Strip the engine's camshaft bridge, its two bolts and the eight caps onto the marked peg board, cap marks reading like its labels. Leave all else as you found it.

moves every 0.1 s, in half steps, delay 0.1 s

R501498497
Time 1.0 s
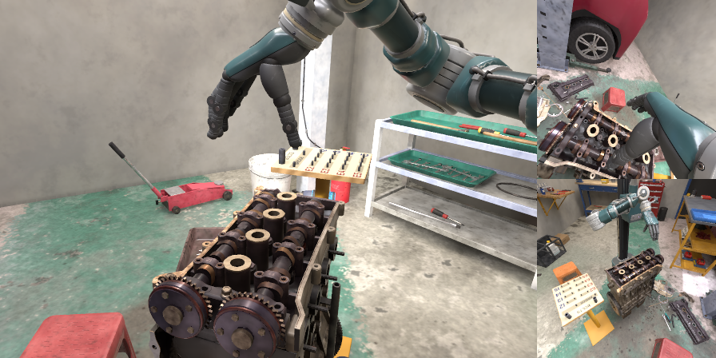C522 R496535373501600500407501536096t515488623i521606624m504606625r487607622l472604602e576520414

B500498500
B499493501
B499485501
B498476502
B497468503
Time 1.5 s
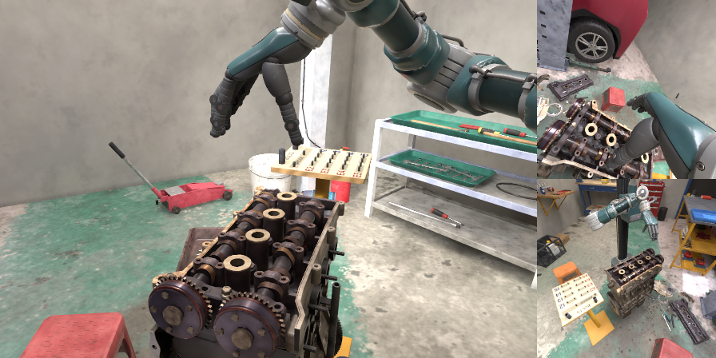C522 R498535377501600500407501536096t515488623i521606624m504606625r487607622l472604602e578520419

B496462504
B496457504
B496453504
B496449505
B496447505
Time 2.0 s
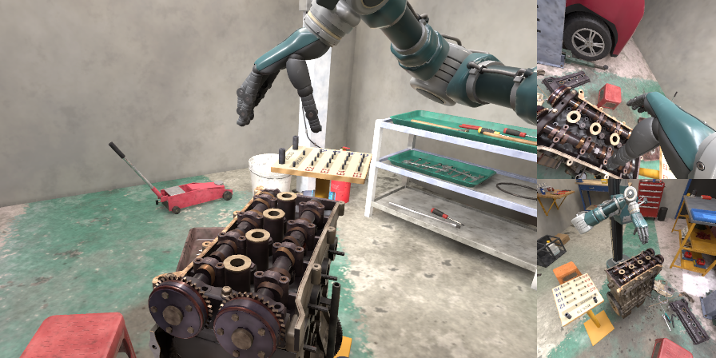C522 R506535394501600500406501535096t515488623i521606624m504606625r487607622l472604602e585520434

B496445505
B495445505
B495446505
B495449504
B496452504
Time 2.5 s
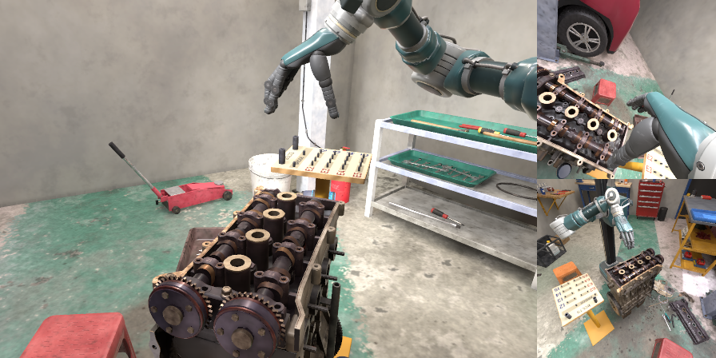C522 R517535418501600500406501533096t515488623i521606624m504606625r487607622l472604602e594520459

B496456504
B497461504
B497467503
B498474502
B498482502
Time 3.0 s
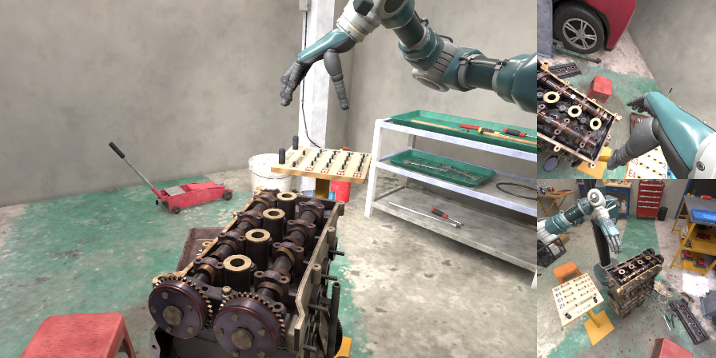C522 R524535436501600500405501532096t515488623i521606624m504606625r487607622l472604602e601520479

B499490501
hold
hold
hold
hold
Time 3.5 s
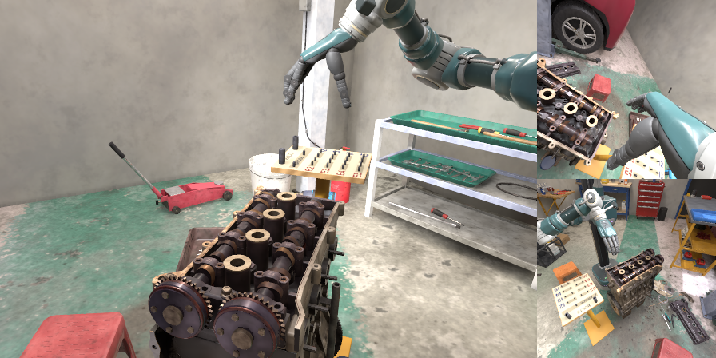C522 R525535438501600500405501532096t515488623i521606624m504606625r487607622l472604602e603520483

R503500501
hold
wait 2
Ri499500500m500496500
Ri497500500m500476497r500484501l500495502
Ri496500500m501449480r500456492l502471507
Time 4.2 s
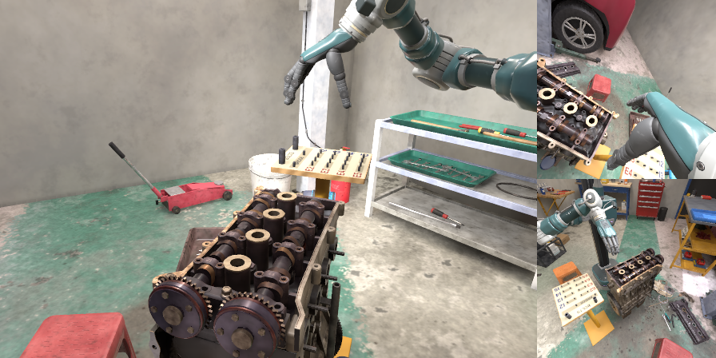C522 R526535439501600500405501532096t515488623i521606624m504606625r487607622l472604602e603520483

Ri495500500m502445456r502438465l506442491
Rm502466457r503452448l507442463
Rm501488473r502479458l505467455
Rl501493467
Rm500499495r500500495l500500489
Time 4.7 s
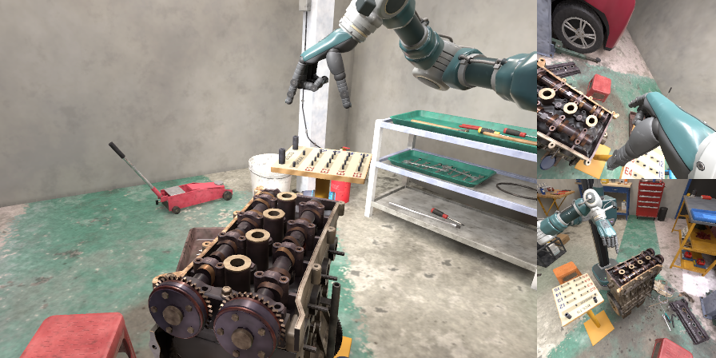C522 R526535439501600500405501532072t515488623i515605624m506545580r490540574l479538573e603520483

Rr500500498l501500498
Rr500500498l501500498
Rr500500498l500501497
Rr500500498l500500498
Rr500500498l500500499
R501498494t500503501i500491502
R495492482500502500500t500509502i500486502
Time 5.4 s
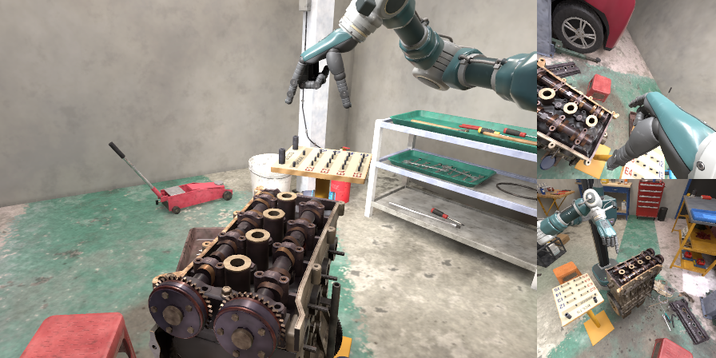C522 R526535439501600500405501532072t515488623i515605624m506544575r490540567l479539560e603520483

R484488462498504501500t500511501i500484497
R472488434496506501500t500511501i500488493
R464492415496508501500t500509498i500489486r500501500
R461494403496508501500t500509493i501489486e412480456
R460496402493510500500t500511486i501490490e424464455
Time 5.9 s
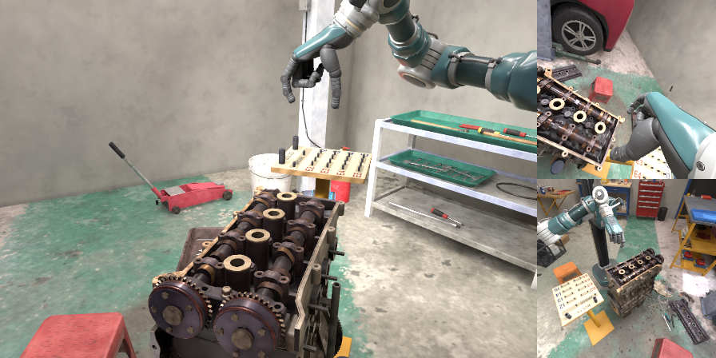C522 R520533427501600497407502536047t515502625i515583618m506544575r490540566l479539560e590518479

R461496403493512500500t500511484i501491496e427460450
R459496404493512500500t501511488i501491499e432458447
R458498403492512503500t501511494i501495499e434466441
R461500403492512503500t501510498i501495500e437470436
R461500403491512501500t501508500i500499500e444462432
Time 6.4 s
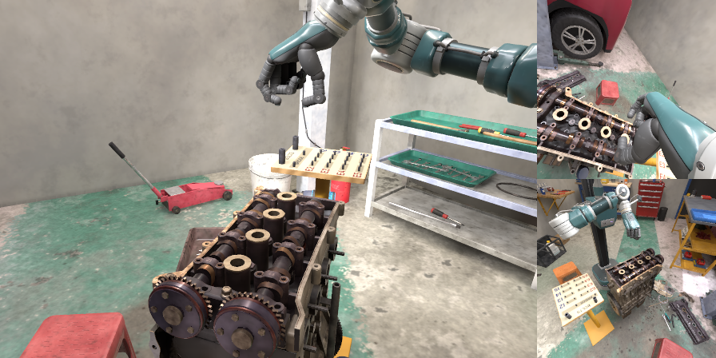C522 R509532402500600491411504545022t516519607i517568608m506544575r490540566l479539560e570508465

R461502403491514501500t500502499i501494498m500500498r500500498l500500499e446468428
R460508406491514501500t500496500i500498500m500500499r500500499l501500500e446484423
R462520408491514501500t500501500m500500501l501500500
R464536411491512501500m500500501r500500501l500500501e457500430
R467550419491512501500t501504500e466498436
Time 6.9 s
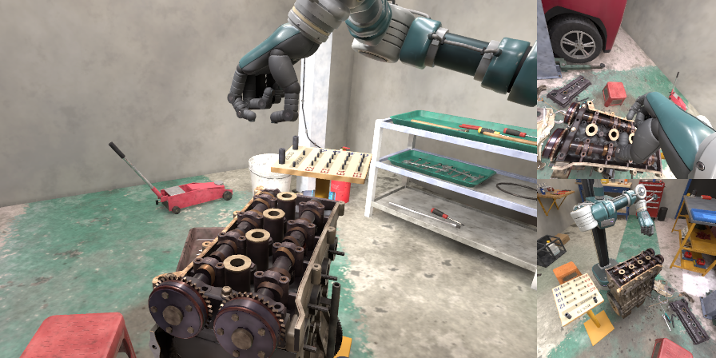C522 R498534378498599484417507555015t517524606i518565608m506544574r490540565l479539559e556503445

R472564430492512503500t500503499i500496499e470516445
R477578441491514501500t501510496i502489495m500500497r500500497l500500498e472540456
R481590455491512501500t500502500i500501500m500500501r500500499l501500500e476552465
R485596464492510503500i499504501m500500501r500500501e482556474
R492600474494510502500r500500502l500500501e487558480
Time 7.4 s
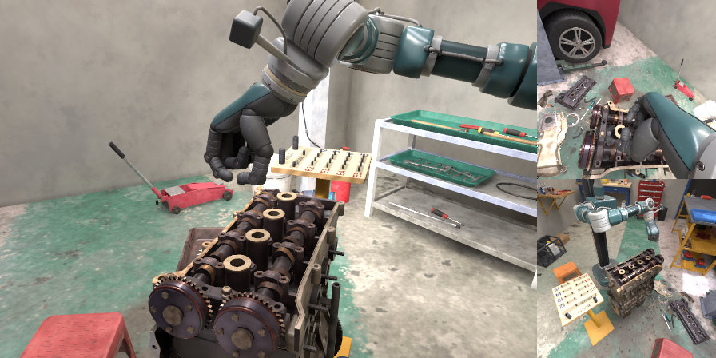C522 R491552361495597477423511563003t518533604i519558605m506543573r490540565l479539559e548508431

R494596480494510502500t500498501r500500501e491562487
R497582488496508501500
R498568494
R501552497498502501500
R501540497
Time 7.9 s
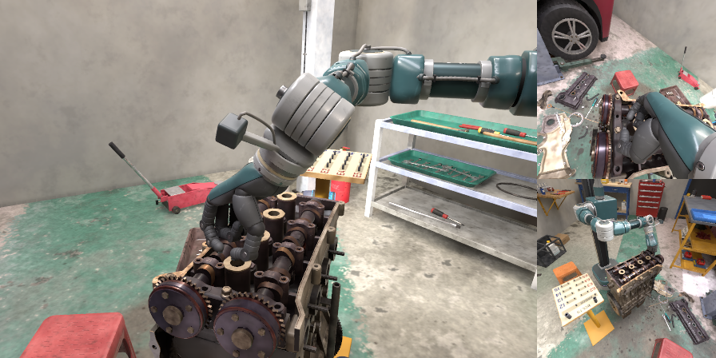C522 R489575356493596473428514568009t517530606i518565608m506543574r490540566l478539560e545522428

R502532499
R502524499
R502514499
hold
hold
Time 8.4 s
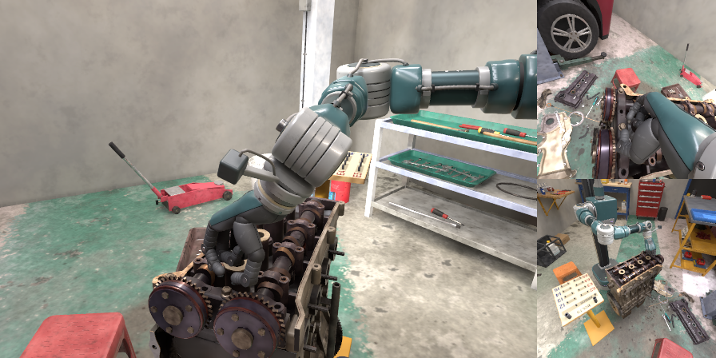C522 R489583356492596472428514568009t517530606i518565608m506543574r490540566l478539560e546527428

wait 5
R501498497
hold
hold
R502500499
R502506499
R499514498
R497518499
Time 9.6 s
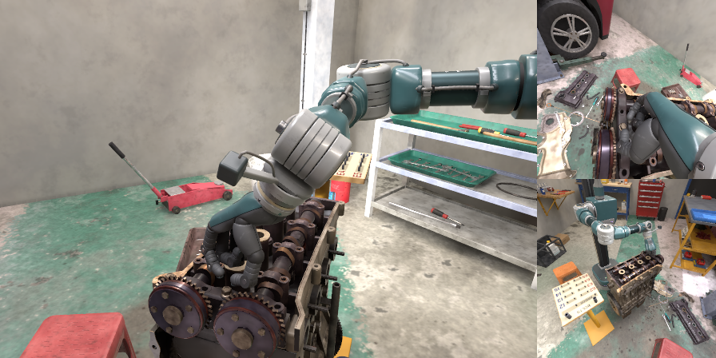C522 R489584356492596472428514568009t517530606i518565608m506543574r490540566l478539560e545527427

R500516500
R502514499
R503510498
hold
hold
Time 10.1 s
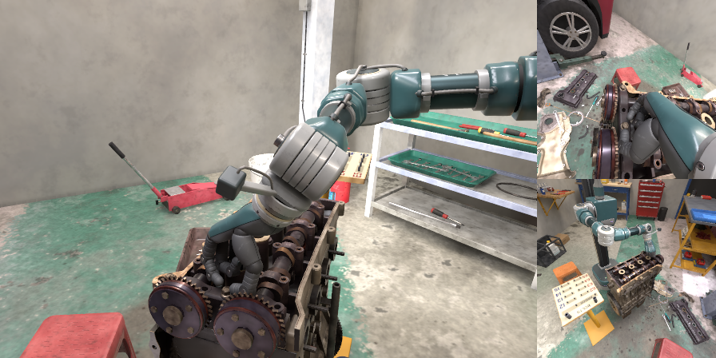C522 R489587356492596472428514568009t517530606i518565608m506543574r490540566l478539560e546530427

hold
Rt500505500i501495500
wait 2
Ri500495500
Rt500501500i500495500
Rt500501500i500495500
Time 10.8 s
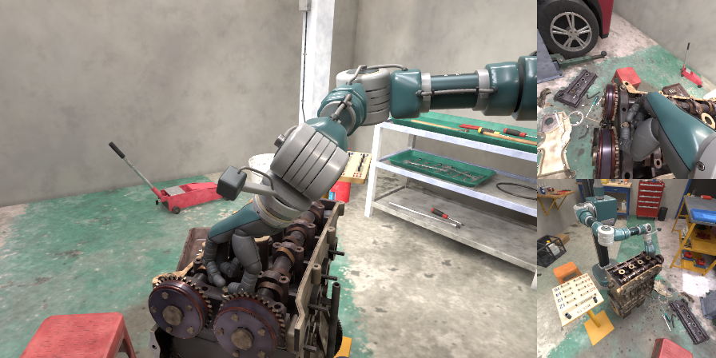C522 R489587356492596472428514568001t517535607i518559608m506543574r490540566l478539560e546530427

R502500499499498498500t500502500i500501500
Rt500502498i501496498
R502502496500500500500t502511493i503488492m500500497r500500497l501501498
Rt502518488i504480487
R502500496t503521486i503479485m500500497r500500497l501500497
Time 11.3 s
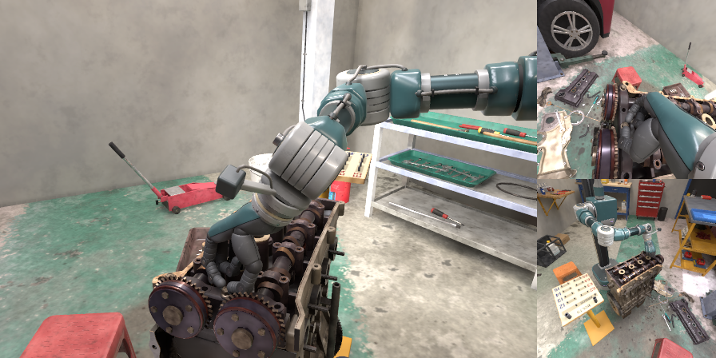C522 R488587356493596472428515568001t518535606i520558608m506543574r490540566l479539559e546530427

Ri500479485m500500497r500500497l501500497
Rt504522485i503478485m500500497r500500497
Rm500500497r500500497l500500498
R503502498m500500497r500500497l500500498
R503502498500484500500
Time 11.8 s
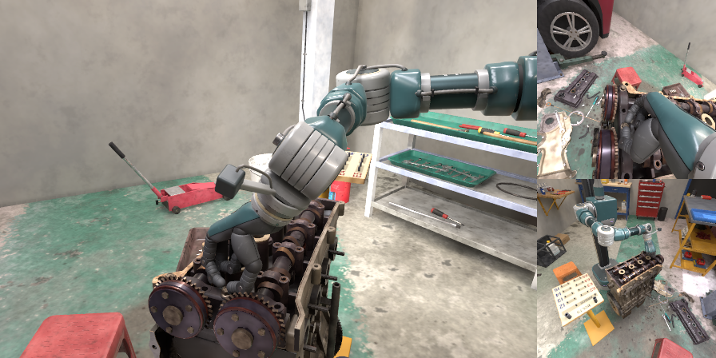C522 R488587356493596472428514568000t517535607i519557608m506543568r490540561l479540555e546530427

R501502497500456500500t504522484m500500497r500501497l500501498
R501502497500432500500
R498502497500424500500m500500497l500501498e518494548
R499504496500424500500
R499504496500424500500t504523483m500501498r499501499l500501499
